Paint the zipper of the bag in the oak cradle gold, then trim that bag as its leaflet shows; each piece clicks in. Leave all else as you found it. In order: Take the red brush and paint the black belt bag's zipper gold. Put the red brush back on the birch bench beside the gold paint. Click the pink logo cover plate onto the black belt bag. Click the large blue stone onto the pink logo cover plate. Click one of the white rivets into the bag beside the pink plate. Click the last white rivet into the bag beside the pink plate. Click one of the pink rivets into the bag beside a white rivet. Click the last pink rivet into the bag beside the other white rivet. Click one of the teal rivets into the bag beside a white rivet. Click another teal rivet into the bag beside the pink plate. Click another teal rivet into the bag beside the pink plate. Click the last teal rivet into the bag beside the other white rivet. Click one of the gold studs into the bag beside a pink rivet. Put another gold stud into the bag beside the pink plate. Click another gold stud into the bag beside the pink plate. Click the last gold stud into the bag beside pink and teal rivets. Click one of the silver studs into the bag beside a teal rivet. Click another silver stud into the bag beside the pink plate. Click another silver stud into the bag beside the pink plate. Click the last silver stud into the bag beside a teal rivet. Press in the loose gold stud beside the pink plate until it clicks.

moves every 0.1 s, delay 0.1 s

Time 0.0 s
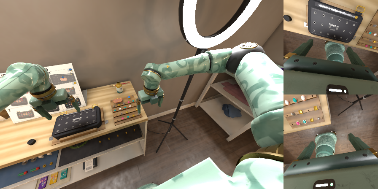C544 R511612335500600500593500537110e579537326 L408604318500600499593500537109e383561252

hold
R500499499 L500499500
Re501501500 Le499501501
Re501503501 L501499499e498502501
R501499500e502505501 L500499499e497503501
Re502505501 Le496503502
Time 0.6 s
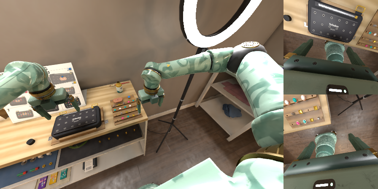C544 R511610335500600500593500537110e580536325 L409601318500600499593500537109e383559251

Re502507502 L500499499e495505503
Re502508502 Le495505504
R500498500e502509502 Le495505504
Re502510502 L501498499e495505504
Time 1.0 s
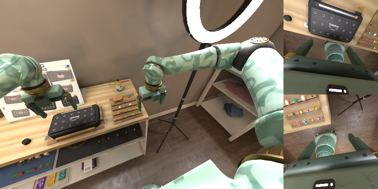C544 R512602332500600500593500537110e582532324 L410594315500600499593500537109e382554250

Re502510502 Le495505504
Re501509503 Le495505504
Re501510503 Le495505504
R500500499e501511503 Le495505504
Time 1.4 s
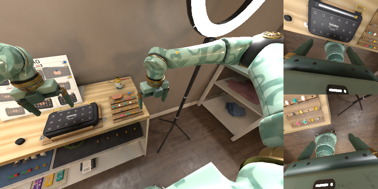C544 R513595330500600500593500537110e584528322 L411587313500600499593500537109e381549249

Re501510503 Le495505504
R501500500e501511503 L501500499e495505504
Re501512503 Le495506504
Re500511503 L500500500e496506504
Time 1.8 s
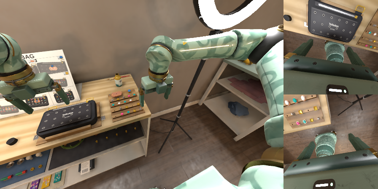C544 R514586326500600500593500537110e586524320 L412578309500600499593500537109e380542247

R500500500e499509503 L500500500e497504503
Re499506502 Le498503502
R500500499e499504502 Le498502502
R500501499e499502502
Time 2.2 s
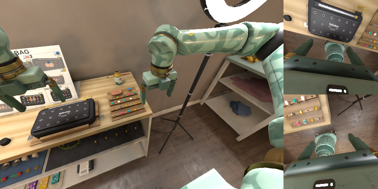C544 R515579323499600500593500537110e587522318 L413571306500600499593500537109e380538246

Re499501501
hold
hold
R500500500
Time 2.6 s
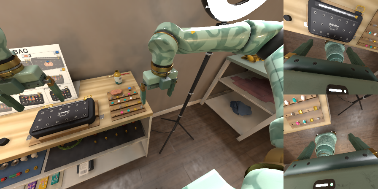C544 R516579323500600500593500537110e587522318 L413571306500600499593500537109e380537246

hold
hold
B502501503
B506503508
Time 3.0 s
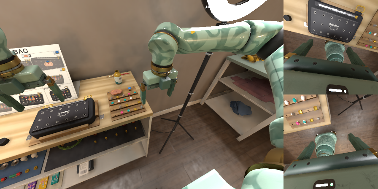C544 R515579323499600500593500537110e587522318 L413571306500600499593500537109e379537246

L499501500 B509505512
B512506516
B515508520
B517509524
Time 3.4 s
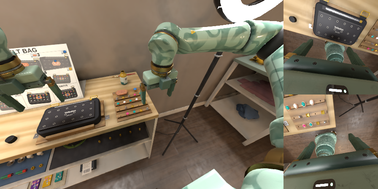C544 R515579323499600500593500537110e589522317 L413571306500600499593500537109e381537246

B518510527
B520511528
B521512529
B522512531
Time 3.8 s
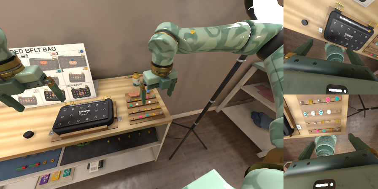C544 R515579323500600500593500537110e590522316 L413571306500600499593500537109e381537247

B522512531
B522512530
B521511529
B520511528
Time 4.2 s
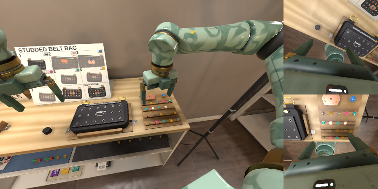C544 R516579323500600500593500537110e588522318 L413571306500600499593500537109e380537246

B518510525
B515508522
B513507518
B510505514
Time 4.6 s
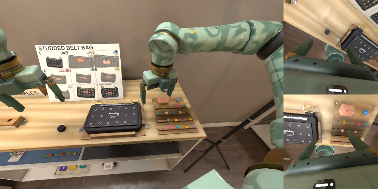C544 R516579323500600500593500537110e589522316 L413571306500600499593500537109e381537246

B507504509
B504502505
hold
hold
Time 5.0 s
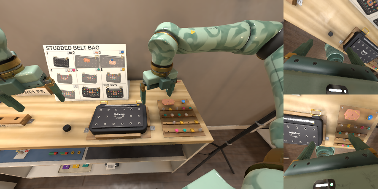C544 R516579323500600500593500537110e588522318 L413571306500600499593500537109e380537246

hold
hold
R503500506500516500460 L487500499500495500500
R507500513500533500460 L475499499500490500500
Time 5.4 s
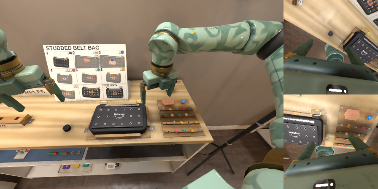C544 R516579324500600500594500534110e587522318 L413571306500600499592500538109e380537246

R508500515500538500460 L468499499500488500500
R508500515500538500487 L466499499500487500500
R508500515500538500500 L466500498500487500500
R508500514500539500500 L467500498500487500500
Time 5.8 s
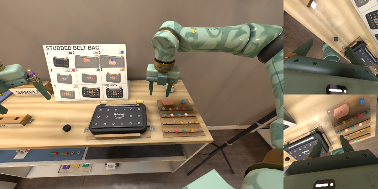C544 R519580330499600500597500476058e590524317 L399571306500600499584500555109e377537241

R507500513500539500500 L470499499500488500500e496503492
R507500514500538500500 L474499499500490501500
R507500514500538500500 L485500499500495501500
R507500513500538500500
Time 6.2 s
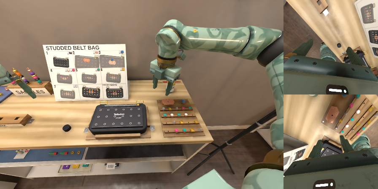C544 R523580338499600499562500421058e592527317 L386571305500600499573501568109e375537237

R508500513500538499500 L500499499
R508500515501538499500
R509499518501537500500
R511500520500538500500
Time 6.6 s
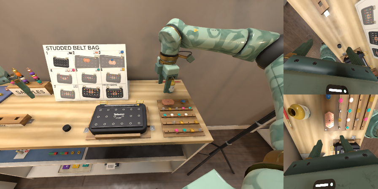C544 R526580343500600500515500401058e593528317 L386571305500600499574501568109e375537237

R511501520500539500500
R510500520501538500500
R509499519501538500500
R509500517500538499500
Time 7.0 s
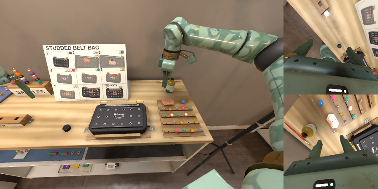C544 R530580353499600500457500410058e593530317 L386571305500600499574501568109e375537237

R509500516500538499500
R508499516501538500500
R508500516501538500500
R508500516500538500500
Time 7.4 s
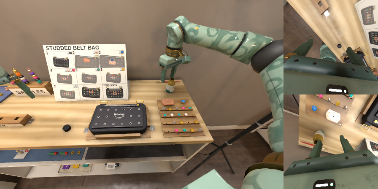C544 R535580361500600500411500455058e592533318 L386571305500600499574501568109e375537237

R508500516500538500500
R509500517500539499500
R509499516500539499500
R508500516501538500500
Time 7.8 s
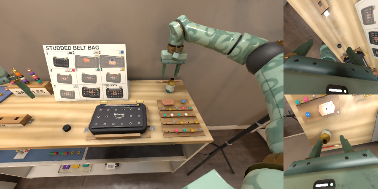C544 R538580368500600500400500506058e591534319 L386571305500600499574501568109e375537237

R508500516501537500500
R509500516500538500500
R509500516500539500500
R508500516500538499500
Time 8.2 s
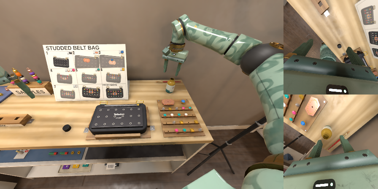C544 R542581376500600500425500566058e587536320 L386571305500600499574501568109e375537237

R508500517500538499500
R508500516501538500500
R508502515501539500500
R507504513500536499500
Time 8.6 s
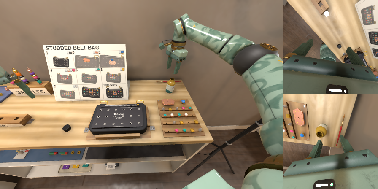C544 R546581383500600500475500597058e583537322 L386571305500600499574501568109e375537237

R505510509500523500500
R503514505501510500500
R502510502
hold
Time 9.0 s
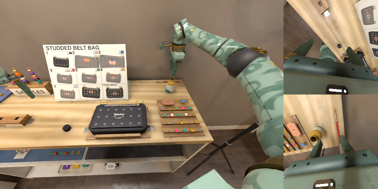C544 R547586386500600500498500600058e581540323 L386571305500600499574501568109e375537237

hold
hold
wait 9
R500510505
R500521511
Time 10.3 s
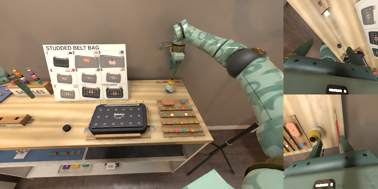C544 R547586386500600500497500600058e580541323 L386571305500600499574501568109e375537237

R500526510
R500527505500499500500
R501526501
R500526500
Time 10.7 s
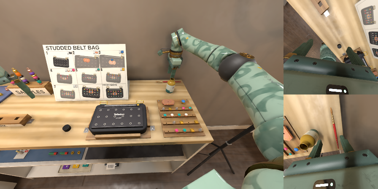C544 R547597390500600500496500600058e577545324 L386571305500600499574501568109e375537237

R500527500
R500526500
R500520499
R500514499
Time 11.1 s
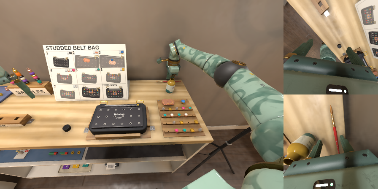C544 R547608390500600500496500600058e576551324 L386571305500600499574501568109e375537237

hold
R500501500
hold
hold
R501500500500500500486
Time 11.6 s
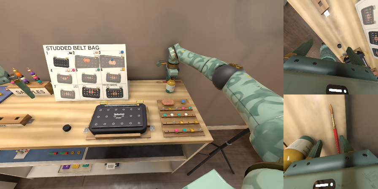C544 R547612390500600500496500600058e575553324 L386571305500600499574501568109e375537237

R501499500499500500460
R500499499499500500460
R499499499500500500482
hold
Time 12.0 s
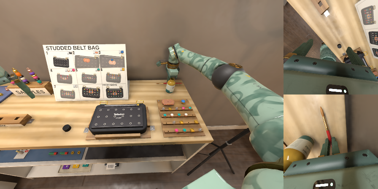C544 R547612390501600500496500600008e575553324 L386571305500600499574501568109e375537237

R501497500
R501487500
R500474499
R500462499
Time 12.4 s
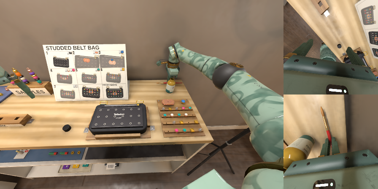C544 R547608390500600500496500600008e576550324 L386571305500600499574501568109e375537237

R500454499
R500451499
R501452497
R501458485
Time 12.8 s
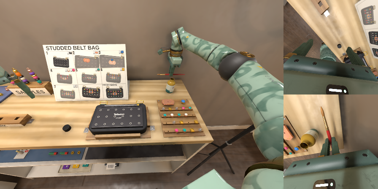C544 R547591390500600500496500600008e577542324 L386571305500600499574501568109e375537237

R501466473
R502476471
R502485475
R500494485 L500500500
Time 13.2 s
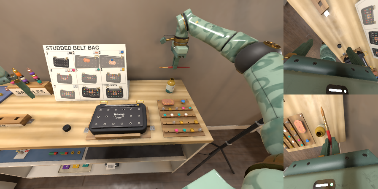C544 R548576381500600501496499600008e585535321 L386571305500600499574501568109e375537237

hold
R500500499
hold
hold
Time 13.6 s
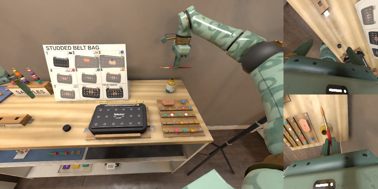C544 R548574377500600500496500600008e588534320 L386571305500600499574501568109e375537237

B498506493
B495516481
B492526469
B489534459
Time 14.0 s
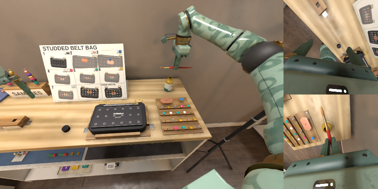C545 R548575377500600499496501600008e588534321 L386571305500600499574501568109e375537236

B487541451
B486546445
B486548444
B487547446
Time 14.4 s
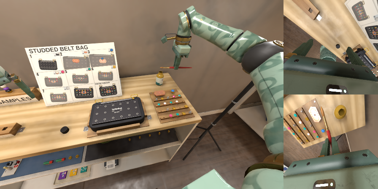C544 R548574377500600500496500600008e588534320 L386571305500600499574501568109e375537237

B488542450
B489535458
B491526469
B495515482
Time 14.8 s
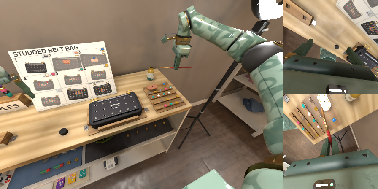C544 R548574377500600500496500600008e588534322 L386571305500600499574501568109e376537237

hold
hold
hold
hold
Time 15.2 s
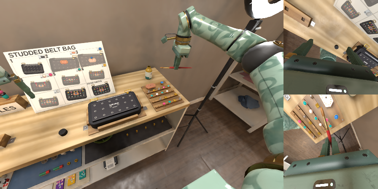C545 R548575377500600500496500600008e588534319 L386571305500600499574501568109e375537237

hold
hold
hold
hold
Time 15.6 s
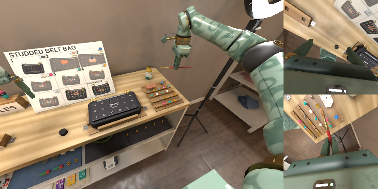C544 R548574377500600500496500600008e588534320 L386571305500600499574501568109e375537237

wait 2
R499500500500498500500
R497501500500494499500
R495502501500491498500
R492503502501488497500
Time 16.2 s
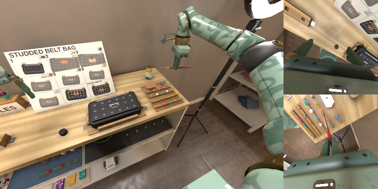C544 R547575378501600500490501600008e587534320 L386571305500600499574501568109e375537237

R490503502501484497500
R487504502501480496500e489494503
R483505504502476495500e485492504
R477505505504470494500e483493505
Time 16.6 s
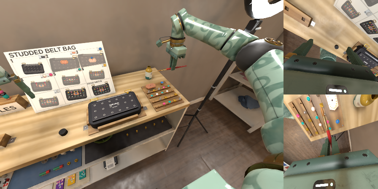C544 R543577379506600501468501595008e583532322 L386571305500600499574501568109e375537237

R471504505506462493500e482493505
R463502505509454491500e483491503
R457497506512451492500e484488502
R456494505514451494500e491488500
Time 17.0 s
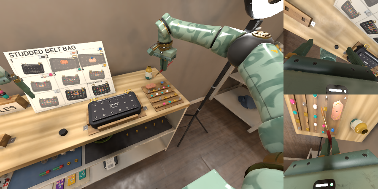C545 R530578381513598516422500562008e575529323 L386571305500600499574501568109e375537237

R457490504516453497500e499491499
R458486503517455499500e506493497
R461483502517458502500e511494496
R464479501516460505500e516496495
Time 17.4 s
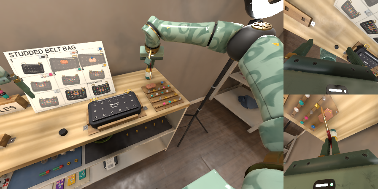C544 R508574384495589546401501487008e574523322 L386571305500600499574501568109e375537237

R468477502515463508500e518499495
R471475503515466510500e518501495
R475474503515469513500e518502495
R479472504514473515500e516500495
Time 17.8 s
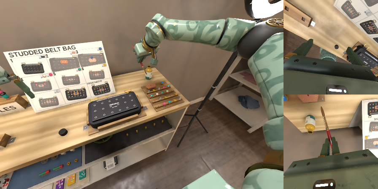C544 R494564385459574552422501437008e581523321 L386571305500600499574501568109e375537237

R485471507513478516500e513497495
R491472510512485516500e511493495
R497476511510492515500e506487494 Le500501500
R502481510508497513500e504484493
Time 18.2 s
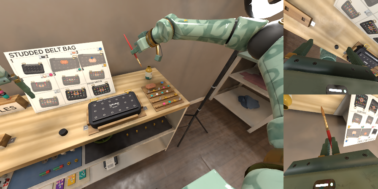C544 R488554388432555548442501418008e584521319 L386571305500600499574501568109e375537237

R504486510506500510500e500483494
R505490510505502508500e496484496
R505492509504503507500e497487496
R506493508504503506500e499492497
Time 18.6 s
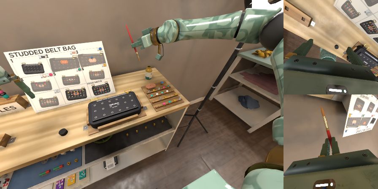C544 R489548392424538552444500417008e584514316 L386571305500600499574501568109e375537237

R507494508504504506500e501496497
R507496508504505505500
R507496508504506505500
R508497508503506505500e506510502
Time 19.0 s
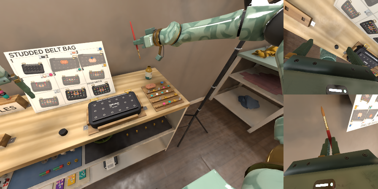C544 R492545396425527560438500422008e585512315 L386571305500600499574501568109e375537237

R509498508504507505500e510518503
R511500509505508506500e513526504
R512502510505509505500e513533504 Le500500500
R512502509504509504500e511535504
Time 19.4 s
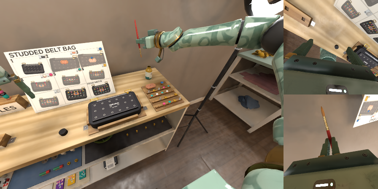C544 R496545400429519568431500428008e588519317 L386571305500600499574501568109e375538237

R511503507503508504500e509534503
R511502506504508504500e508532501
R511503506504507503500e505531501
R511503505504507502500e504529500
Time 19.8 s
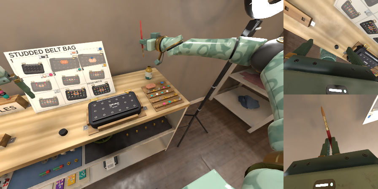C544 R501547404438512578422499438008e592533318 L386571305500600499574501568109e375538237

R510504505503507502500e502527500
R510504505503507502500e501525499
R510505504503507502500e500523499
R510505503503507502500e500522498
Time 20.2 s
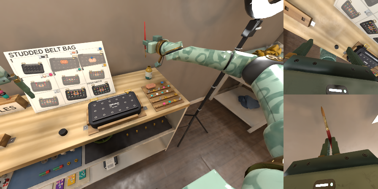C544 R505549406446507584416500446008e593545318 L386571305500600499574501568109e375538237

R510506503503507502500e499520498
R509505503503506502500e499517498
R508505502503506502500e498516498
R507506502503505501500e498514498
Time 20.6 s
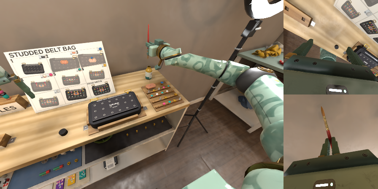C544 R510551408455502589411500455008e593553317 L386571305500600499574501568109e375538237

R507505501502504501500e499512498
R506504501501504501500
R504502500501503500500
R503500500501502500500
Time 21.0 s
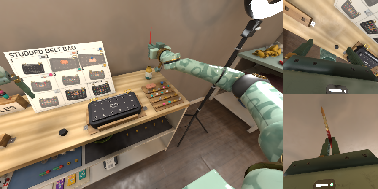C544 R513554409462498592408500462008e592559316 L386571305500600499574501568109e375538237

R502500499
hold
hold
R500501500
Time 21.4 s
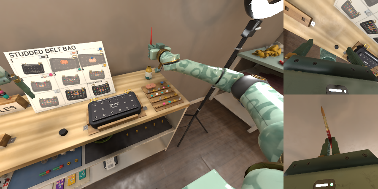C544 R513554409463498593407500463008e593559316 L386571305500600499574501568109e375538237

R501510499501500500500
R501519499
R501522499
R500521499
